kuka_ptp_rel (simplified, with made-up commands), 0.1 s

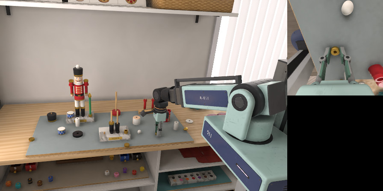R joints 69 70 30 24 0 -71 111, 220 -453 29, 0 0 -100, -1 -100 0, 27. Torso joints 698. Base. Camera 585 594 705, -23 -89 -38, -97 23 6

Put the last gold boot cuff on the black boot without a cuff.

PTP_REL {A1 0.00, A2 0.51, A3 -0.9, A4 -0.9, A5 0.01, A6 -0.49, A7 -0.02}
GRIP(0.0)
